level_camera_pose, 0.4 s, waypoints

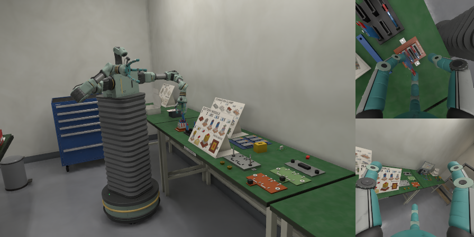R -264 116 1881, 95 7 -29, -29 -3 -96, 142, tips 0 -82 147, 71 41 147, -71 41 147. L 2 545 2399, -14 95 -27, -91 -23 -34, 52, tips 0 40 146, 27 -16 152, -27 -15 152. Base. Camera 1504, -1 24 97, 100 6 0
R434529720595507471471497404142t500500500i500500500m500500500 L500636850486595473409477466052t500500500i500500500m500500500 B500500500

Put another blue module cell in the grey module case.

L500638851485595473409476466037t500501501i495501499m505501499
